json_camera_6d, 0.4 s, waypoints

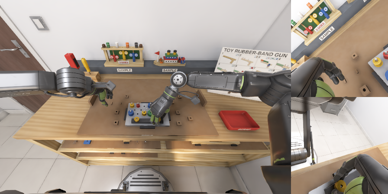R 73 118 501, 3 70 72, -81 44 -39, 18, tips 14 33 123, 23 61 124, 10 71 126, -10 40 59, -21 40 53. L -191 17 491, -1 70 72, -6 72 -69, 34, tips 16 -22 124, 24 -71 125, 6 -71 125, -10 -40 66, -21 -39 59. Base. Head 0 46. Camera 493, 0 -70 -72
{"right": {"position": [0.073, 0.118, 0.501], "rotation": [0.589, 0.567, -0.575, -0.808, 0.439, -0.394], "gripper": 0.018, "thumb": [0.014, 0.033, 0.123], "index": [0.023, 0.061, 0.124], "middle": [0.010, 0.071, 0.126], "ring": [-0.010, 0.040, 0.059], "little": [-0.021, 0.040, 0.053]}, "left": {"position": [-0.191, 0.017, 0.491], "rotation": [0.998, 0.048, -0.034, -0.058, 0.717, -0.695], "gripper": 0.034, "thumb": [0.016, -0.022, 0.124], "index": [0.024, -0.071, 0.125], "middle": [0.006, -0.071, 0.125], "ring": [-0.010, -0.040, 0.066], "little": [-0.021, -0.039, 0.059]}, "base": [0.000, 0.000, 0.000], "head": [0.002, 0.802]}

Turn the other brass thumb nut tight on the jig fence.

{"right": {"position": [0.069, 0.113, 0.504], "rotation": [-0.080, 0.731, -0.678, -0.996, -0.043, 0.072], "gripper": 0.000, "thumb": [0.017, 0.046, 0.119], "index": [0.023, 0.057, 0.123], "middle": [0.006, 0.056, 0.121], "ring": [-0.011, 0.041, 0.057], "little": [-0.021, 0.041, 0.052]}, "left": {"position": [-0.193, 0.018, 0.490], "rotation": [0.998, 0.048, -0.034, -0.058, 0.717, -0.695], "gripper": 0.034, "thumb": [0.015, -0.022, 0.124], "index": [0.024, -0.072, 0.125], "middle": [0.006, -0.071, 0.125], "ring": [-0.010, -0.040, 0.066], "little": [-0.022, -0.039, 0.059]}, "base": [0.000, 0.000, 0.001], "head": [0.002, 0.802]}
